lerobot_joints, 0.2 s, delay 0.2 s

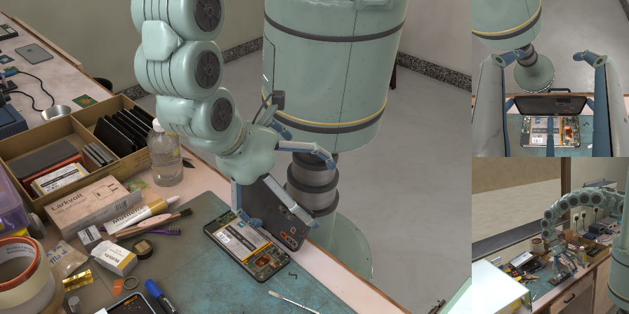R joints -40 25 -14 13 23 28 -17, 148 338 91, -49 -38 -79, 16 85 -50, 163, tips 0 -90 192, 79 -26 192, 53 73 191, -49 67 192, -86 -28 191. Torso joints 209. Camera 270 899 598, -5 -78 -62, -100 7 -1
{"j1.pos": -40.4, "j2.pos": 25.5, "j3.pos": -13.7, "j4.pos": 13.4, "j5.pos": 23.0, "j6.pos": 28.2, "j7.pos": -17.3, "grip.pos": 89, "thumb_x.pos": 0.0, "thumb_y.pos": -89.9, "thumb_z.pos": 191.5, "index_x.pos": 79.0, "index_y.pos": -25.7, "index_z.pos": 191.9, "middle_x.pos": 53.1, "middle_y.pos": 73.1, "middle_z.pos": 190.8, "ring_x.pos": -48.8, "ring_y.pos": 67.1, "ring_z.pos": 191.7, "little_x.pos": -85.9, "little_y.pos": -27.9, "little_z.pos": 190.9, "t1.pos": 208.7}

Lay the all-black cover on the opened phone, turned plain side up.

{"j1.pos": -39.7, "j2.pos": 28.0, "j3.pos": -12.2, "j4.pos": 10.2, "j5.pos": 20.5, "j6.pos": 31.8, "j7.pos": -15.2, "grip.pos": 81, "thumb_x.pos": 0.0, "thumb_y.pos": -89.9, "thumb_z.pos": 191.5, "index_x.pos": 78.7, "index_y.pos": -25.9, "index_z.pos": 191.9, "middle_x.pos": 50.1, "middle_y.pos": 69.1, "middle_z.pos": 191.7, "ring_x.pos": -48.7, "ring_y.pos": 67.0, "ring_z.pos": 191.8, "little_x.pos": -79.6, "little_y.pos": -25.5, "little_z.pos": 191.8, "t1.pos": 208.7}
